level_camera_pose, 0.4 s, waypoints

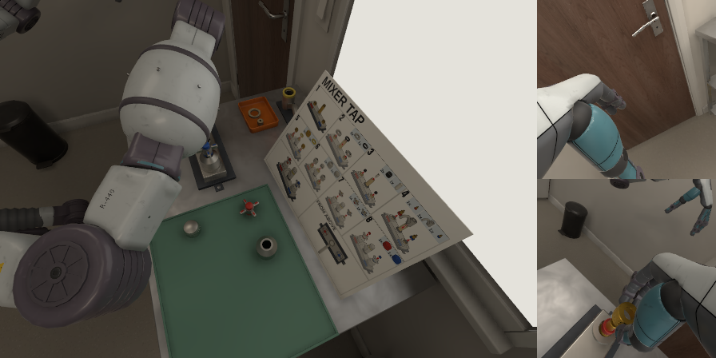R -213 478 566, 0 100 0, -62 0 79, 31, tips 20 33 153, 33 84 155, 8 85 154. L -435 413 996, 0 100 0, -91 0 -41, 119, tips 22 14 152, 30 -130 154, 6 -130 154. Base. Camera 618, 2 85 52, 100 -2 0
R447620391500600500438500579031t500500500i500500500m500500500 L391603499500600500409500459119t500500500i500500500m500500500 B500500500

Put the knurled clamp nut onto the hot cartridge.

R447628391500600501438500579016t501520494i499490498m500491497
